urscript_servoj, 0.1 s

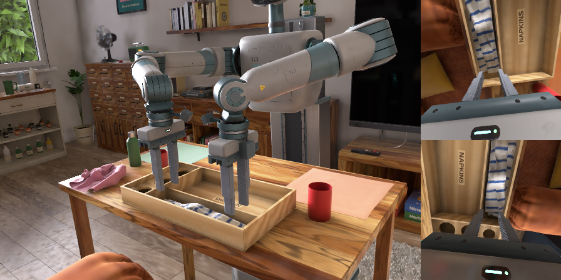R joints 94 4 -102 63 -82 83 -33, 712 -10 84, 0 0 -100, 100 0 0, 44. L joints 99 34 -111 78 102 -75 -49, 713 226 82, 0 0 -100, -100 0 0, 44. Torso joints 604. Base. Camera 1309 674 460, -72 -63 -28, -64 77 -6
servoj([1.6417, 0.0762, -1.7718, 1.0942, -1.4354, 1.4550, -0.5683]) # right
rq_move(167) # right
servoj([1.7267, 0.5929, -1.9311, 1.3636, 1.7767, -1.3088, -0.8480]) # left
rq_move(168) # left
set_torso([0.604])
set_base([0.000, 0.000, 0.0000])

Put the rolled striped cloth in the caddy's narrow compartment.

servoj([1.6336, 0.0768, -1.7755, 1.0988, -1.4447, 1.4426, -0.5632]) # right
servoj([1.7193, 0.5928, -1.9315, 1.3640, 1.7701, -1.3022, -0.8463]) # left
set_base([0.000, 0.000, 0.0001])
